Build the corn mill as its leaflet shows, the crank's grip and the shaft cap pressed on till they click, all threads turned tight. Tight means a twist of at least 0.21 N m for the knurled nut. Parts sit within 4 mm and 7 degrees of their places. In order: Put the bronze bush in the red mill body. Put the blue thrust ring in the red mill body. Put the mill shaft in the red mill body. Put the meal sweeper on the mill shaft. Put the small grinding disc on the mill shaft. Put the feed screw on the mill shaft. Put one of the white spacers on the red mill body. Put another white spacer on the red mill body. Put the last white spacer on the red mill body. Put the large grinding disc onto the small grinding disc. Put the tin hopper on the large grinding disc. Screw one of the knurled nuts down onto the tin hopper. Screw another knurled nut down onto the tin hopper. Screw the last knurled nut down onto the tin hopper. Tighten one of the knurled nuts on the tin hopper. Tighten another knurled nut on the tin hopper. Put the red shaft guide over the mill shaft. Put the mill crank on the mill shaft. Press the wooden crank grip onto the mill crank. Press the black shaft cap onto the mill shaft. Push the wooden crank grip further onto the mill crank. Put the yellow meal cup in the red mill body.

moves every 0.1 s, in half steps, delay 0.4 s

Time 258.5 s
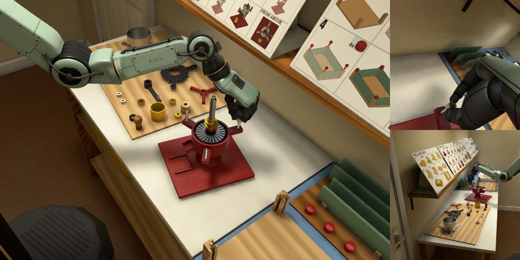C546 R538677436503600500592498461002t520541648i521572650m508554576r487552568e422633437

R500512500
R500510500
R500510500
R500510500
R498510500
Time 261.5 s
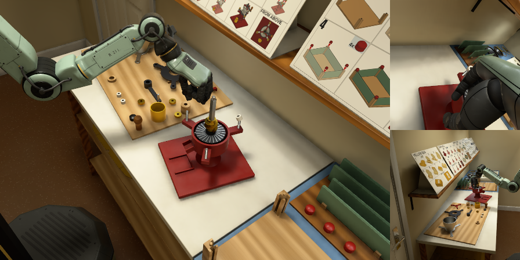C546 R500676458503600500592498461014t519533648i520580650m508552589r487548579e390652444

R417534551
R417534551
R416534549
R418534548
R419532550
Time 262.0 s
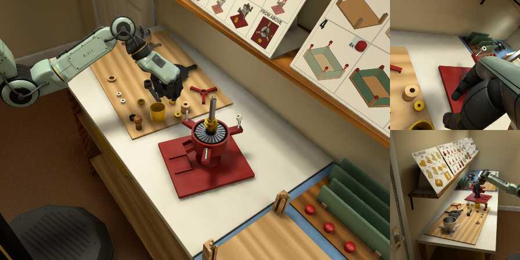C546 R477686472502600500592498461015t519533648i520580650m508552589r487548580e372657443

R418532548501500504500
R418534548
R422534547
R438530536
R460524523
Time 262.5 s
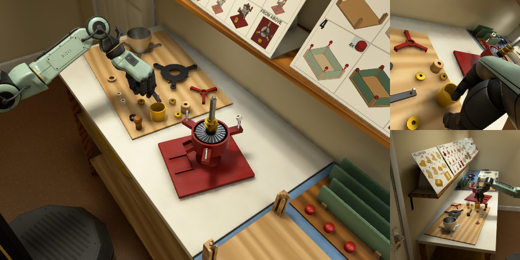C546 R451695487501600500592499461015t519533648i520580650m508552589r487548580e360659438

R480512512
R495504505
hold
hold
R500520500
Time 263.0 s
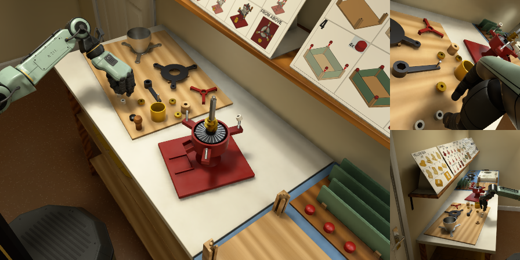C546 R437702496501600500592499461015t519533648i520580650m508552589r487548580e356659436

R500542500
R500546500
R500538500
R500522500
hold
